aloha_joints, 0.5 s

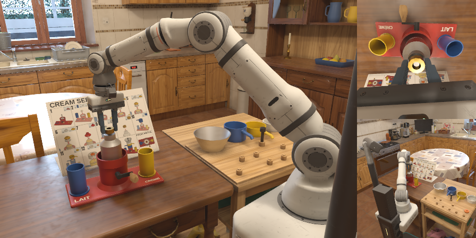R joints -27 40 71 0 69 -148, 633 296 222, 0 1 -100, 8 100 1, 33. Torso joints 486. Base. Camera -256 676 582, 75 -57 -33, -61 -79 -3
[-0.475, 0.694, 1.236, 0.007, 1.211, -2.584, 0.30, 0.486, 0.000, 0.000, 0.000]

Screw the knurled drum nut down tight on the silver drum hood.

[-0.475, 0.694, 1.236, 0.005, 1.215, -1.453, 0.23, 0.486, 0.000, 0.000, 0.000]
